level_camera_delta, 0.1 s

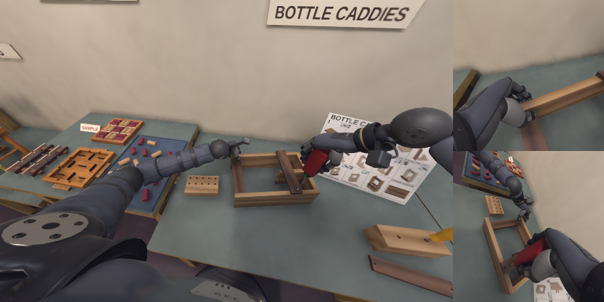R 268 367 286, 0 100 0, -66 0 75, 36, tips 15 21 124, 21 73 125, 4 71 125, -13 69 121, -27 68 109. L 62 565 489, 43 90 3, 6 0 -100, 13, tips 15 -30 124, 21 -58 125, 5 -59 125, -12 -59 121, -28 -58 110. Base. Head 20 47. Camera 651, 0 73 68, 100 0 0

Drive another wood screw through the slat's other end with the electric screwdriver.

R500502500500500500485t502535488i499479494m500490497r500494498l500500500 L500500500500500500487t501483495i499508497m499503499r501503499l501502499 B500500500
